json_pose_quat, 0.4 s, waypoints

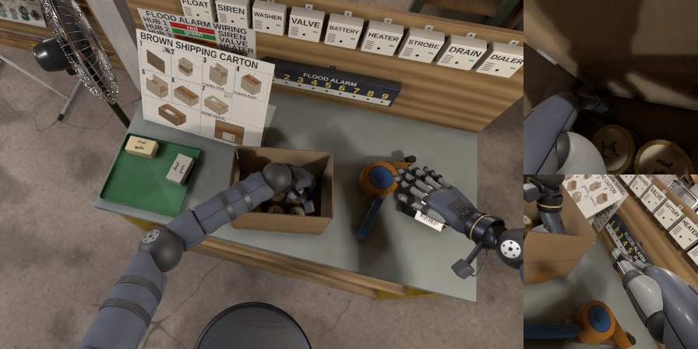R 473 -389 231, 18 13 -97, 80 56 23, 27, tips 55 104 74, 26 141 100, 4 151 106, -17 144 98, -40 123 85. L 560 -124 37, -18 7 -98, -67 72 18, 81, tips 15 2 125, 24 -94 126, 6 -94 125, -10 -40 61, -22 -39 55. Base. Camera 242 -37 992, 37 3 -93, 5 -100 -1
{"right": {"position": [0.473, -0.389, 0.231], "rotation": [0.052, 0.460, 0.881, 0.101], "gripper": 0.027, "thumb": [0.055, 0.104, 0.074], "index": [0.026, 0.141, 0.100], "middle": [0.004, 0.151, 0.106], "ring": [-0.017, 0.144, 0.098], "little": [-0.040, 0.123, 0.085]}, "left": {"position": [0.560, -0.124, 0.037], "rotation": [0.073, 0.370, -0.924, -0.067], "gripper": 0.081, "thumb": [0.015, 0.002, 0.125], "index": [0.024, -0.094, 0.126], "middle": [0.006, -0.094, 0.125], "ring": [-0.010, -0.040, 0.061], "little": [-0.022, -0.039, 0.055]}, "base": [0.000, 0.000, 0.000]}

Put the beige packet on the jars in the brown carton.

{"right": {"position": [0.473, -0.388, 0.231], "thumb": [0.055, 0.103, 0.075], "index": [0.027, 0.144, 0.096], "middle": [0.004, 0.154, 0.101]}, "left": {"position": [0.560, -0.124, 0.053], "thumb": [0.014, 0.001, 0.125], "ring": [-0.010, -0.040, 0.065], "little": [-0.021, -0.039, 0.058]}}
